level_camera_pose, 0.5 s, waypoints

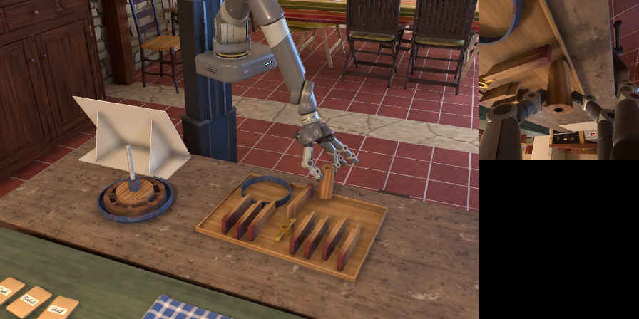R 272 842 1419, 28 87 -40, 83 -1 56, 41, tips 0 -33 176, 30 110 169, 0 31 177, -30 112 167. Base. Camera 957, -1 49 87, 100 2 0
R568711605528587460583499556041t500500500i500500500m500500500r500500500 B500500500

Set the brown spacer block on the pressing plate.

R559690605517587455594499534026t500522493i500495503m500467488r500489506 B500500499
